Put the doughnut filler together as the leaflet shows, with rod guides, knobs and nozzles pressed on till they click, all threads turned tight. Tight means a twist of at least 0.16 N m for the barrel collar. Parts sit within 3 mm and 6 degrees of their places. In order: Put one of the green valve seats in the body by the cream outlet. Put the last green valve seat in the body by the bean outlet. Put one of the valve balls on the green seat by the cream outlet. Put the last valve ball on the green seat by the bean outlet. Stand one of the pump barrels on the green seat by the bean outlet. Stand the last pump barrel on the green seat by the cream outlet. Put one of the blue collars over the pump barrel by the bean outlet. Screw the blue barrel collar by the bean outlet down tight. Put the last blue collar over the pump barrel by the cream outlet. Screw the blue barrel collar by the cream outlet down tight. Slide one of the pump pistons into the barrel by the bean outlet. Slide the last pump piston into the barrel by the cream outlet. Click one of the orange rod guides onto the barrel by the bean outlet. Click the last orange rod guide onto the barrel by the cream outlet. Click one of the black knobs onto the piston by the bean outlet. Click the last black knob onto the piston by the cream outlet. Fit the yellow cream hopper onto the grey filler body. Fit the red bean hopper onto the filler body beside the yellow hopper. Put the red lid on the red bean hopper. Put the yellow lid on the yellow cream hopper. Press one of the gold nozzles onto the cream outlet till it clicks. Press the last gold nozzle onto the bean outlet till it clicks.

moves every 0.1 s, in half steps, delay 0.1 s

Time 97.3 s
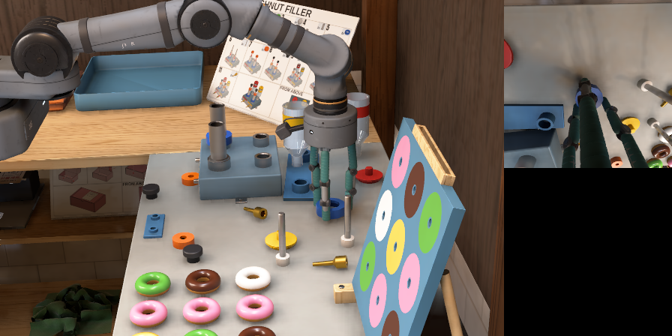C524 R532685617500600500566500425056e477590614

R479416513500486500500
R465420521500476502500
R455442528500468502500
R449462532500464502500
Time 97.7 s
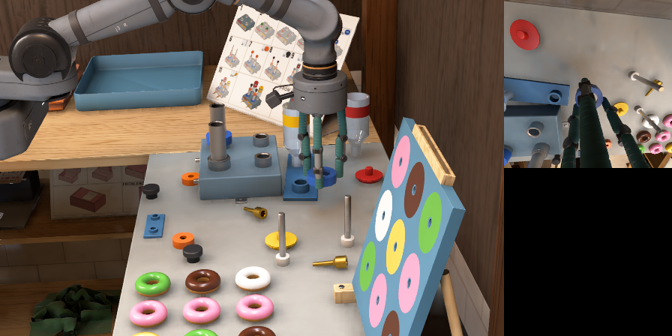C524 R526669620501600500576499435056e472575614

R449470532500464502500
R449470530500464502500
R449470532500464502500
R449470534500464502500
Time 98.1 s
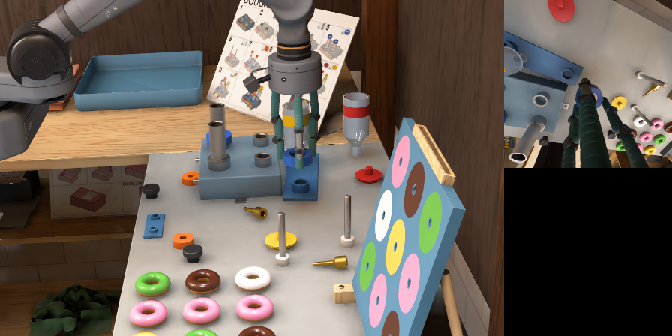C524 R515662627501600500591499459056e464562616

R451472532500464502500
R451470532500462502500
R449470530500462502500
R449470530500464502500
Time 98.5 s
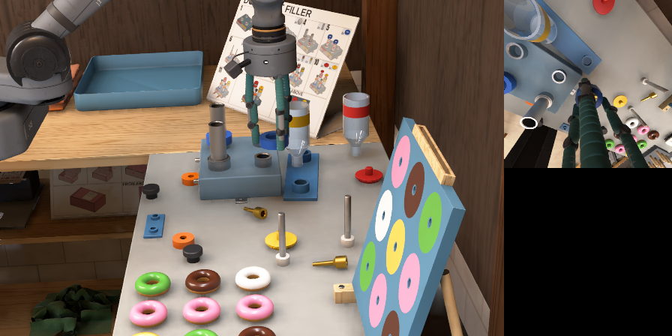C524 R504655634501600500599499486056e455553619

R451472532500464502500
R451472534500464502500
R451470532500464502500
R451470532500464502500
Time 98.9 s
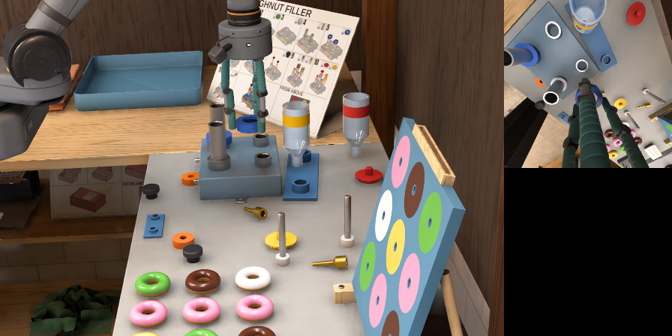C524 R493648641501600500599499515056e446546621

R451470532500464502500
R451474532500464502500
R451480532500464502500
R459500526500472502500
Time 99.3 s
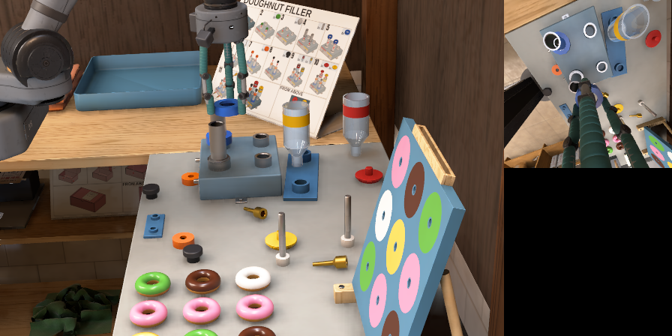C524 R482642648501600500591499542056e437540622

R475526515500482502500
R490532506
R498518502
R500502500502500500500
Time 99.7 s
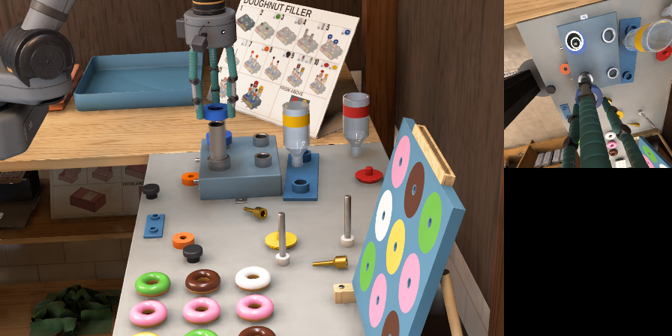C524 R477647651500600499585500552056e435540624

R500498500
hold
R500512500
R500532502
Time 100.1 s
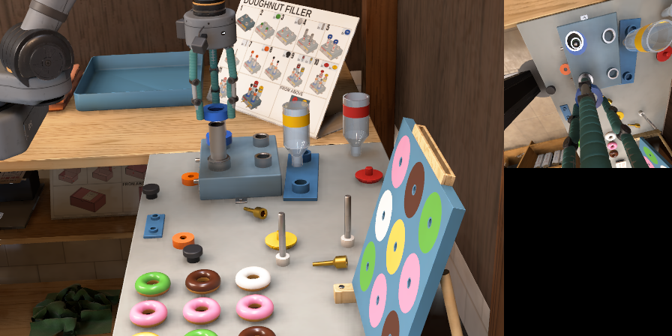C524 R477647651500600500585500552056e435540624

R498540502
R498534500
R500520498
hold
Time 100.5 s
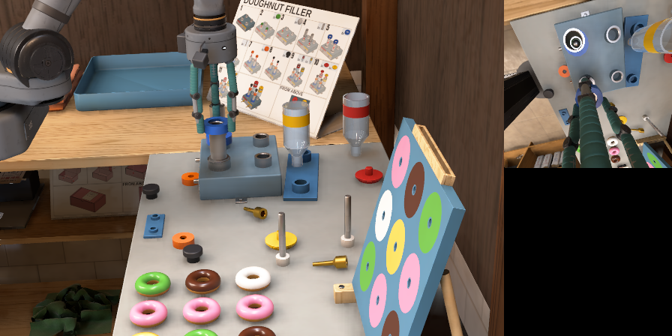C524 R476654651500600500585500552056e438542626

hold
hold
R500522500
R500544500
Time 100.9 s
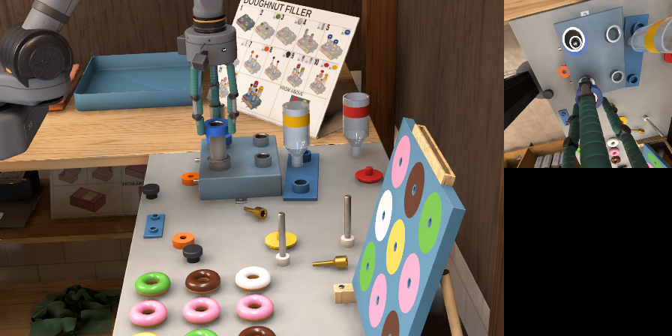C524 R476655651500600500585500552056e438543626

R500556500
R500554500e522530511
R500542500e514526505
R500528500
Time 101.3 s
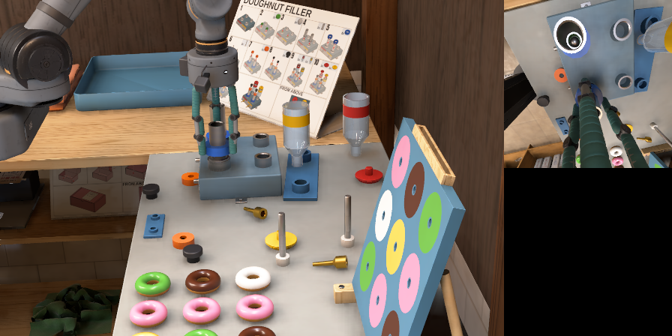C524 R476667651500600500585500552056e443548629

R500512500
hold
hold
R500500500500542500505
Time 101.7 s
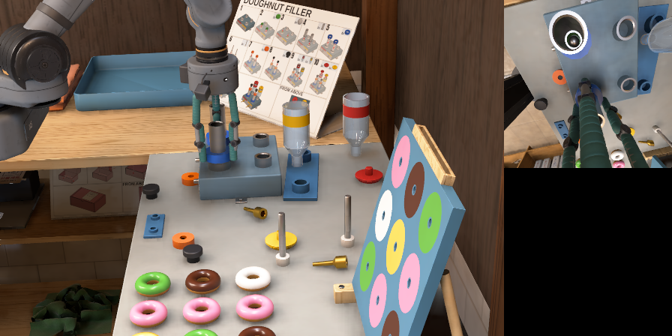C524 R476670651500600500585500552056e445550629

R500500500500584500500
R500500500500598500500
R500500498500598500500
R500500498500598500500
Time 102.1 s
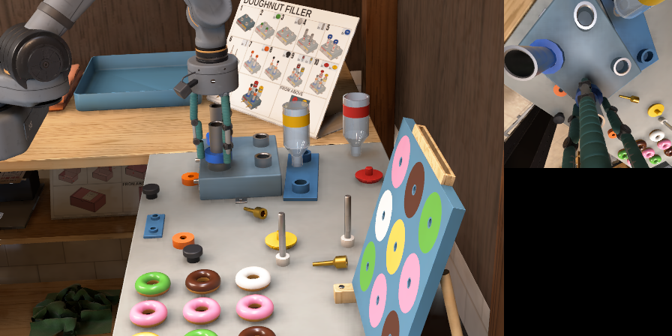C524 R476670651500600500600500495056e445550630

R500500498498600500500
R500500498498600500500
R500500498500600500500
R500500498498600500500
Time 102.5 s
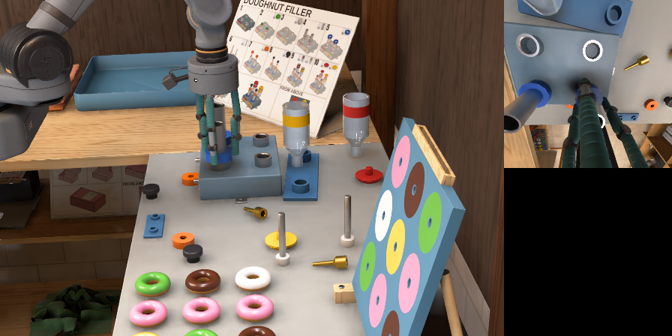C524 R476670651500600500568500427056e445550630

R500500498498600500500
R500500498500600500500
R500500498500600500500
R500500498498600500500e498504498
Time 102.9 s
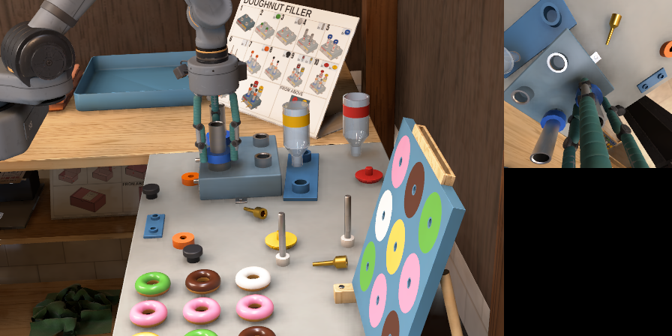C524 R477670651500600500499500400056e446549631

R500500498498600500500
R500500498500600500500
R498500498500600500500
R498500498500600500500
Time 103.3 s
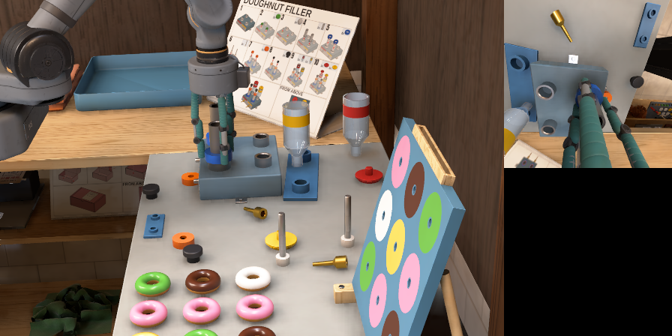C524 R477670651500600500430500429056e446550631

R498500498500600500500
R498500500500600500500
R498500500500600500500
R498500500500598500500
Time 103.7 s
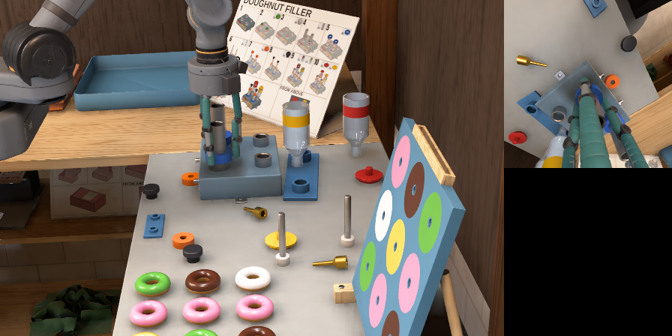C524 R477670651500600500400500497056e446549631

R498500500498600500500
R500500500498600500500
R500500500500592500500
R500500500500558500500
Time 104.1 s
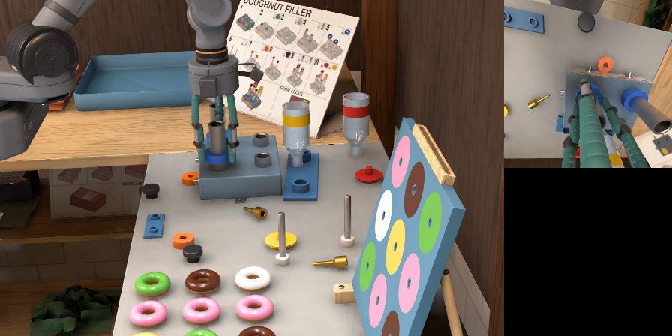C524 R477670651500600500425500566056e447548632

hold
hold
hold
R500500500500500500514
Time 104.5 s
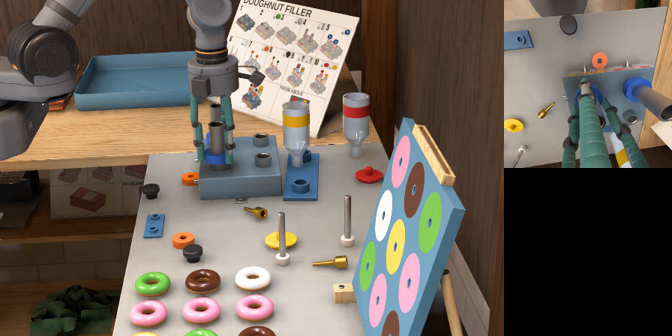C524 R477670651500600500437500578056e447548633

hold
hold
hold
hold
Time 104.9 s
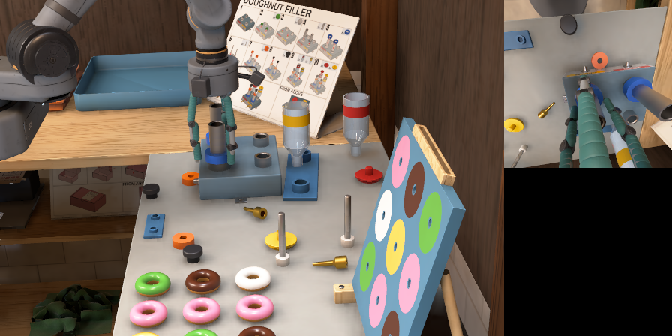C524 R476670651500600500438500578070e447548633

hold
R500500500500476500500
R500500500500432500500
R500500500500402500500
R500500500500394500500
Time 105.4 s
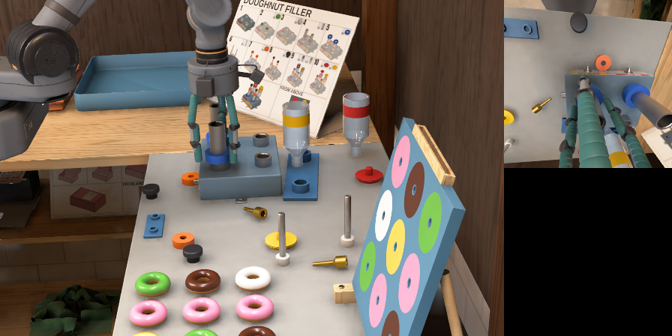C524 R477670651500600500420500561070e447548632

R500500500500394500500
R500500500500394500500
R498500500500392500500
R500500500500394500500
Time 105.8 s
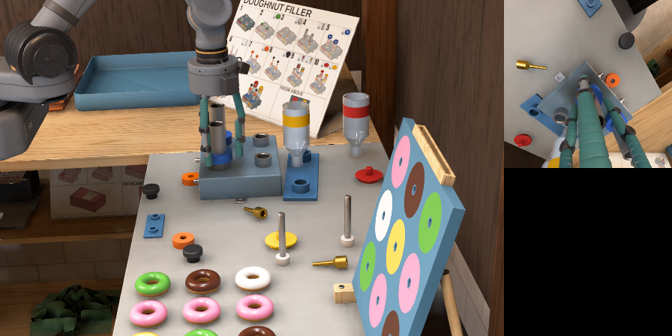C524 R477670651500600500401500484070e446549632

R500500500500392502500
R500500500500392502500
R500500500500394500500
R500500500500394500500
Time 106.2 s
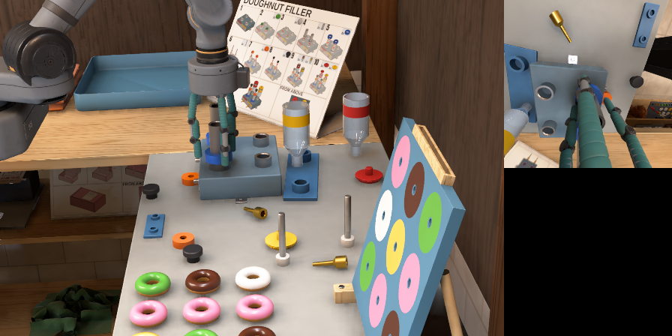C524 R476670651500600500445499417070e446549632

R500500500500394500500
R500500500502392500500e496508490
R500500500500392502500
R500498498500394502500
